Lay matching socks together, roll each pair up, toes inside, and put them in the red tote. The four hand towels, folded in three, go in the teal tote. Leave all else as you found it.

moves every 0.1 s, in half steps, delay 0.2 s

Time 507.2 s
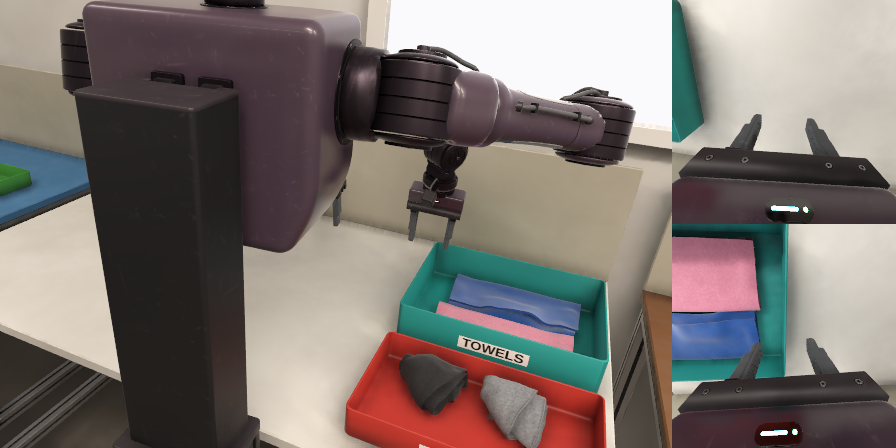C526 R552632502499599512405495532064e592548429 L494632523508599507406505533064e421546514

B518570516
B518571516
B517571516
B517570516
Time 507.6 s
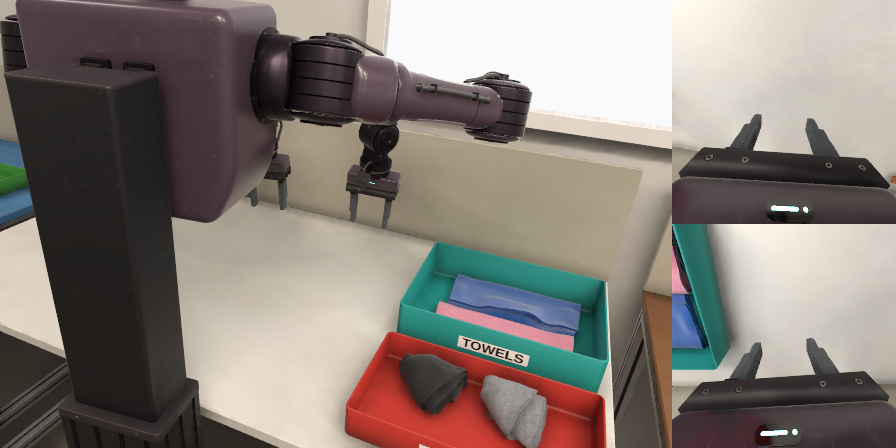C526 R521632524498599511404495527064e564548453 L462632541508599508404505528064e389546529

B518569516
B518568515
B517567515
B516565514
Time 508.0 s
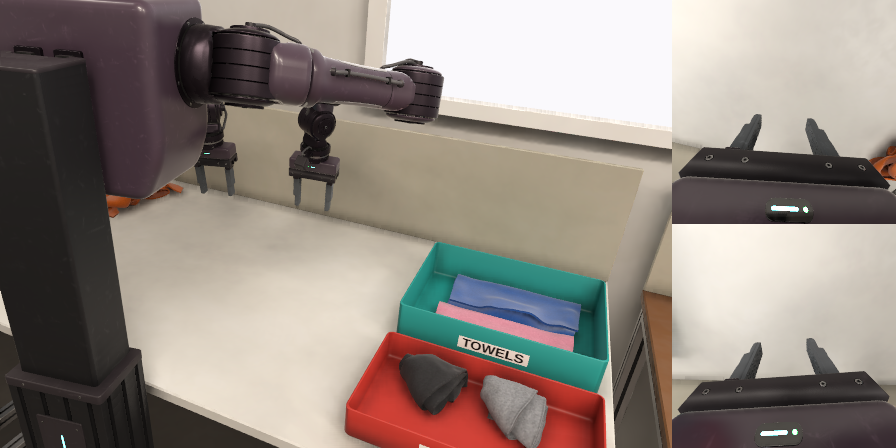C526 R488632544498599511403495522064e535548475 L428632558507599508403505524064e356546543

B516562514
B515560514
B514557513
B513553512
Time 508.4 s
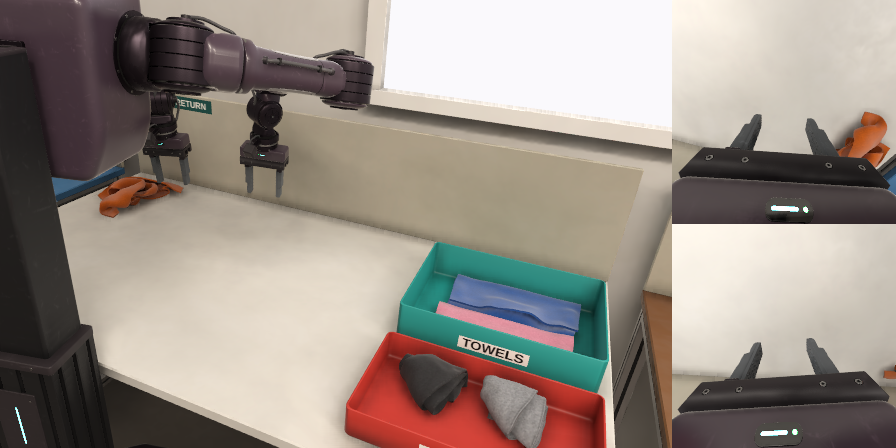C526 R457632561497599511402495518064e507548494 L397632572507599508402505519064e325546554

B513549511
B512546510
B511541509
B509536508
